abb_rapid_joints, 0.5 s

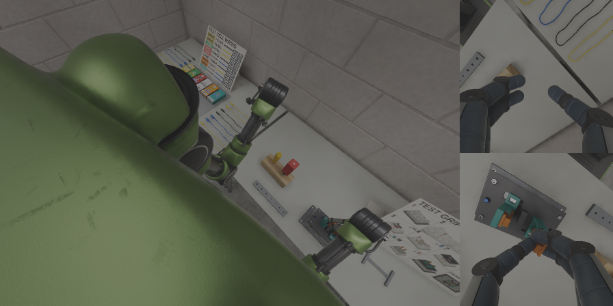R joints 0 -9 125 -26 -93 -130, 420 -253 156, -2 12 -99, -56 82 11, 0, tips 0 -9 145, 12 3 144, -12 12 146. L joints 4 11 129 -23 -105 -157, 492 292 301, 0 0 -100, 77 64 0, 29, tips 0 24 145, 12 -22 146, -12 -23 147. Torso joints 724. Base. Camera 73 46 888, 29 33 -90, 75 -66 0
T_ROB_R: MoveAbsJ [0.2,-9.0,125.0,-25.7,-92.8,-129.8], vmax, fine, tool0;
T_ROB_R: g_MoveTo 0.0;
T_ROB_R: Set_thumb [0.0,-9.2,145.4];
T_ROB_R: Set_index [11.5,2.9,144.4];
T_ROB_R: Set_middle [-11.5,12.4,146.4];
T_ROB_L: MoveAbsJ [4.3,10.9,129.4,-22.6,-104.7,-157.0], vmax, fine, tool0;
T_ROB_L: g_MoveTo 29.1;
T_ROB_L: Set_thumb [0.0,23.5,145.3];
T_ROB_L: Set_index [11.5,-22.3,146.2];
T_ROB_L: Set_middle [-11.5,-23.0,146.8];
Set_torso [724.2];
Set_base [0.0,0.0,0.0];

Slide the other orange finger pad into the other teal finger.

T_ROB_R: MoveAbsJ [0.2,-9.8,123.4,-25.7,-90.9,-128.8], vmax, fine, tool0;
T_ROB_R: Set_thumb [0.0,-3.7,143.3];
T_ROB_R: Set_index [11.5,2.4,144.3];
T_ROB_R: Set_middle [-11.5,1.0,141.8];
T_ROB_L: g_MoveTo 29.2;
T_ROB_L: Set_thumb [0.0,23.8,145.4];
T_ROB_L: Set_index [11.5,-22.6,146.2];
T_ROB_L: Set_middle [-11.5,-22.8,146.1];
Set_base [0.1,0.0,0.0];
